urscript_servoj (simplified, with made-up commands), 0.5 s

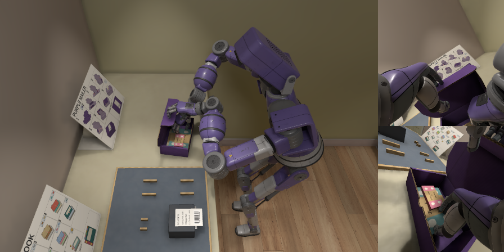R joints 108 51 -116 112 42 -35 53, 478 -127 878, 1 1 -100, 83 56 1, 37, tips 15 22 123, 20 74 124, 4 75 125, -13 77 122. L joints 87 19 -78 120 6 -91 79, 506 -70 1054, 46 -14 -88, -87 13 -48, 48, tips 15 -16 124, 22 -78 125, 4 -81 125, -12 -78 121. Torso joints 465. Base. Camera 447 903 2048, 0 -67 -74, -100 -1 1
right: servoj([1.8814, 0.8968, -2.0326, 1.9634, 0.7395, -0.6117, 0.9297])
right: rq_move(156)
right: set_thumb([0.015, 0.022, 0.123])
right: set_index([0.020, 0.074, 0.124])
right: set_middle([0.004, 0.075, 0.125])
right: set_ring([-0.013, 0.077, 0.122])
left: servoj([1.5256, 0.3323, -1.3636, 2.0965, 0.1101, -1.5864, 1.3764])
left: rq_move(127)
left: set_thumb([0.015, -0.016, 0.124])
left: set_index([0.022, -0.078, 0.125])
left: set_middle([0.004, -0.081, 0.125])
left: set_ring([-0.012, -0.078, 0.121])
set_torso([0.465])
set_base([0.000, 0.000, 0.0000])

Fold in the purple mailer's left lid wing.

right: servoj([1.8532, 0.8913, -2.0351, 1.9468, 0.7147, -0.6041, 0.9420])
right: rq_move(140)
right: set_thumb([0.015, 0.018, 0.124])
right: set_index([0.021, 0.075, 0.126])
right: set_middle([0.004, 0.076, 0.126])
left: servoj([1.5768, 0.4160, -1.2891, 2.1189, 0.2213, -1.5497, 1.3244])
left: rq_move(130)
left: set_index([0.021, -0.078, 0.125])
left: set_middle([0.004, -0.078, 0.125])
